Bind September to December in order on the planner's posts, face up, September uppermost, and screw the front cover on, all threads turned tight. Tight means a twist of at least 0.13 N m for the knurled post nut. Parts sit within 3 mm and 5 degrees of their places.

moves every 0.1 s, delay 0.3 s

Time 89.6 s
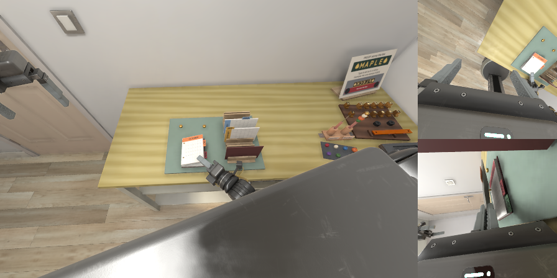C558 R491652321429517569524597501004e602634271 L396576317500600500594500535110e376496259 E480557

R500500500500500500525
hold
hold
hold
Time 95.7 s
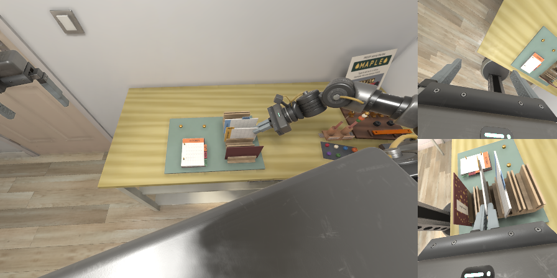C558 R548637345426567496494500600004e641571304 L396576317500600500594500535110e376496259 E480557

R500477500500501501500
R497466498499502502500
R493463495496504505500
R488468493493508508500
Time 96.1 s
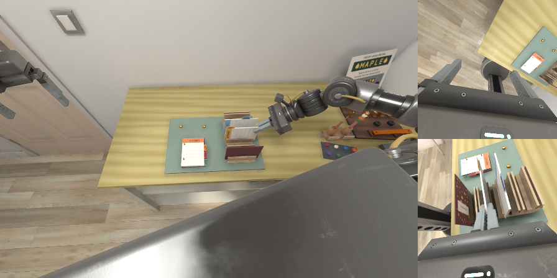C558 R548632345426567496495500600004e642569304 L396576317500600500594500535110e376496259 E480557

R484476491490511511500
R482482491489512512500
R482483491489512512500
R482484490490512512500
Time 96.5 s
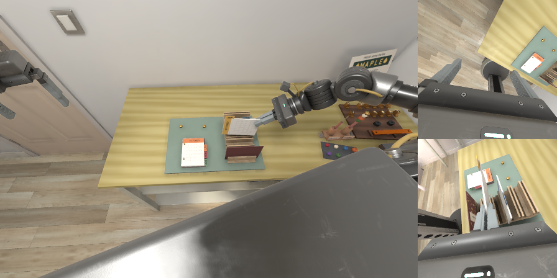C558 R543620343420559498504508600004e644562302 L396576317500600500594500535110e376496259 E480557

R481485489490513512500
R481488489489513512500
R481491489489513512500
R480495489489513512500
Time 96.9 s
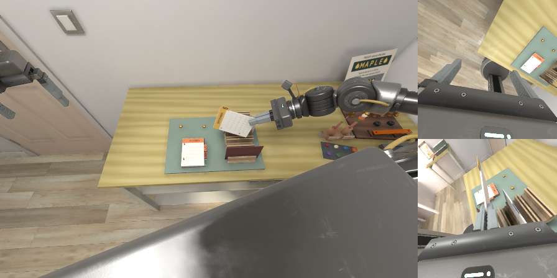C558 R536614339411546505518525595004e646560299 L396576317500600500594500535110e376496259 E480557

R479497489490513511500
R479500488490514511500
R479502487489514510500e494527499
R479505486489514510500
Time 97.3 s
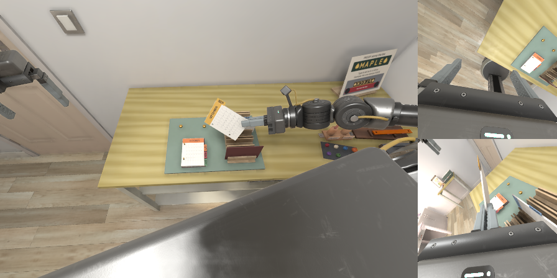C558 R528611334407533516530543586004e646564298 L396576317500600500594500535110e376496259 E480557

R478506487489513510500
R478509487489514510500
R478509487489514510500
R479509486490514510500
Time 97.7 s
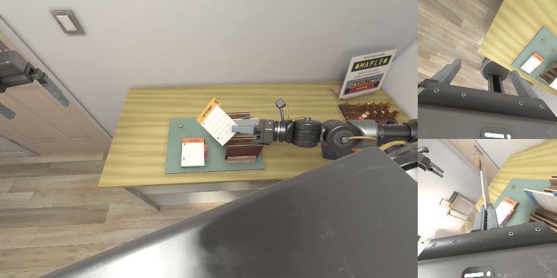C558 R520613329407523529538559571004e643578297 L396576317500600500594500535110e376496259 E480557

R479509486490514510500
R479510486489514510500
R479510486489514510500
R478511487489514510500
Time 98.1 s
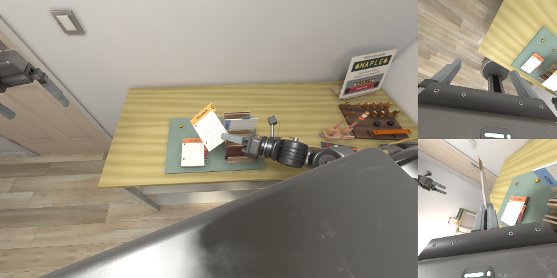C558 R511617324412516544540574554004e635600288 L396576317500600500594500535110e376496259 E480557

R479513489489513510500
R479519493488513510500
R479525497487512510500
R479534502486511509500
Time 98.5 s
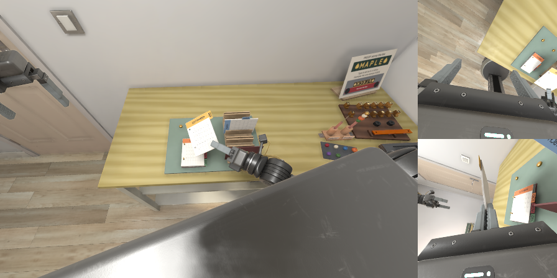C558 R503621319420512558537586534004e621622271 L396576317500600500594500535110e376496259 E480557

R480539507485509508500
R483539508487507507500e475514496
R488534507491505505500
R494526504495502503500
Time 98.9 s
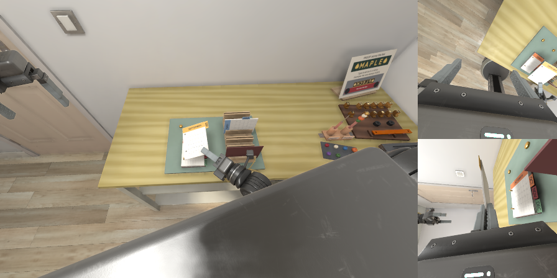C558 R494634319428514567529595511004e606633260 L396576317500600500594500535110e376496259 E480557

R498520502
R500512500499500500500
hold
hold
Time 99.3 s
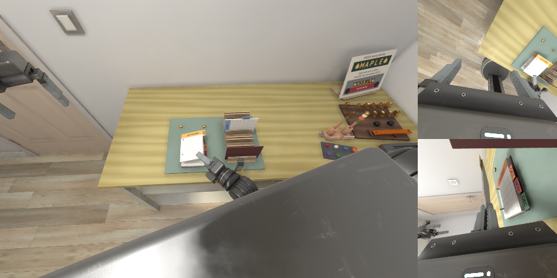C558 R491645321430517569524597502004e601635260 L396576317500600500594500535110e376496259 E480557

hold
R500504500
R500508500
R500510500
R500510500
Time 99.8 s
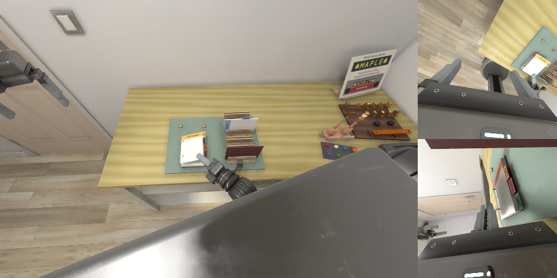C558 R491646321430517569525597501004e601635260 L396576317500600500594500535110e376496259 E480557

R500509500
R500508500
hold
hold
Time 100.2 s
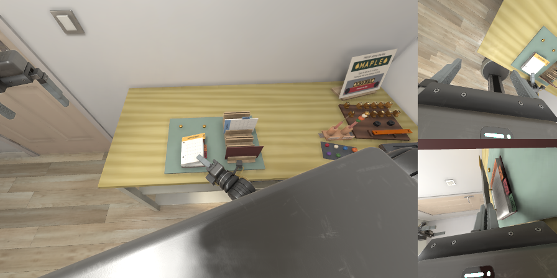C558 R491650321430517569525597501004e601635259 L396576317500600500594500535110e376496259 E480557

hold
R500500500500500501518
hold
R500500500500500500500
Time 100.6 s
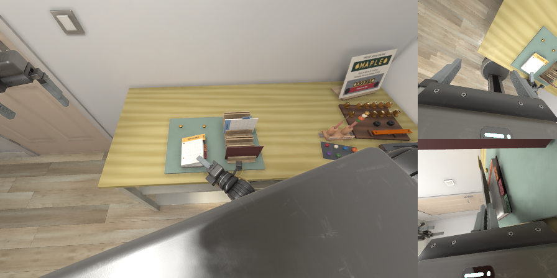C558 R491652321430517569525597501004e601636259 L396576317500600500594500535110e376496259 E480557

hold
hold
hold
R504499496
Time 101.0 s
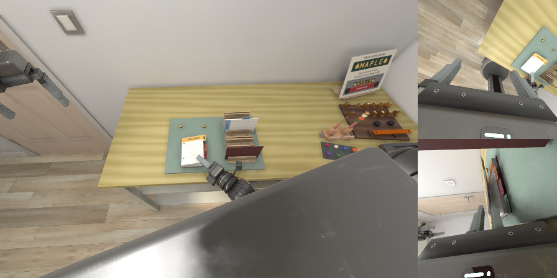C558 R491652321430517569524597501022e601636259 L396576317500600500594500535110e376496259 E480557

R510497490
R514494484499499499500
R513490481497498498500
R504486483494495497500
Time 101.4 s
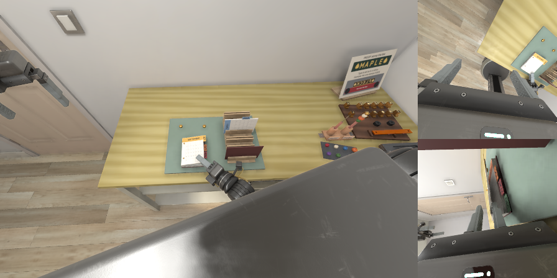C558 R492652320430517569525597501022e602635258 L396576317500600500594500535110e376496259 E480557

R491482490490492496500
R481479496488490494500
R476477497486488493500
R476477498486488493500
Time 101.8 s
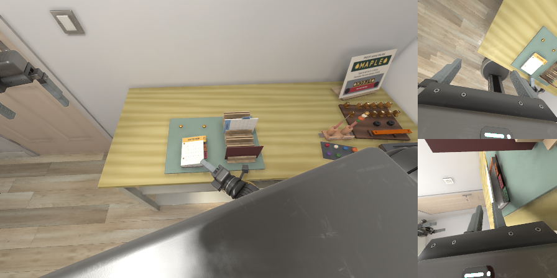C558 R495647314427523565528596497022e607632259 L396576318500600500594500535110e376496259 E480557

R479479499487490493500
R483483499489492494500
R486486500490493495500
R488489499492494496500
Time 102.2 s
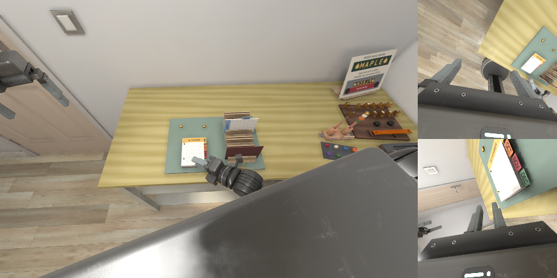C558 R486638313422540547538591484022e602632278 L396576317500600500594500535110e376496259 E480557

R490490500493495496500
R491492500493496496500
R493493501494496496500
R493494501494496497500
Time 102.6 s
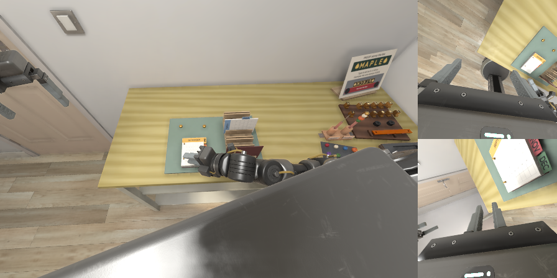C558 R480633312421551535545586477022e598621307 L396576317500600500594500535110e376496259 E480557

R493494501493497496500
R492494501492497496500e462427557
R492493502492496495500
R493493505491497493500
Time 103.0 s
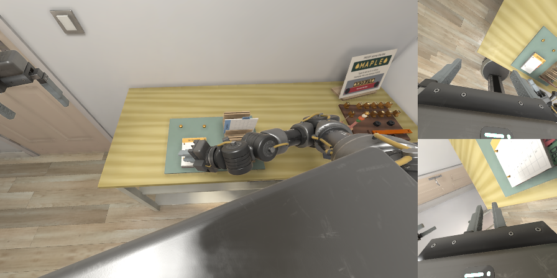C558 R477629313422556527550582472022e588599333 L396576317500600500594500535110e376496259 E480557

R493492508489499491500
R495493511488502490500
R498495514488505488500
R501497512491505490500
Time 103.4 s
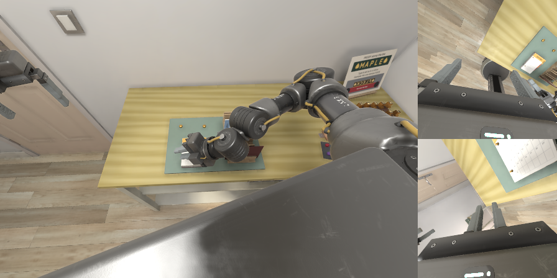C558 R474626314425564518557575466022e573570349 L396576317500600500594500535110e376496259 E480557

R502499507495504494500
hold
hold
hold
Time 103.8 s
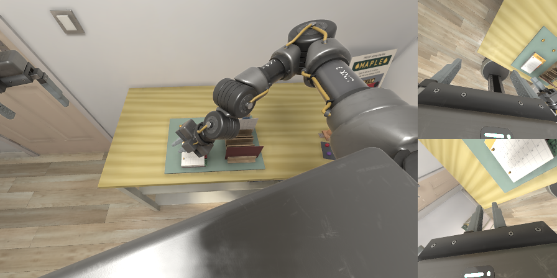C558 R474624319436576512564561453022e564553352 L396576317500600500594500535110e377496259 E480557

R504503506498505496500e490484501
R510506512497511491500e479475500
R515509516497514488500e474470499
R518511514498516488500e473476497
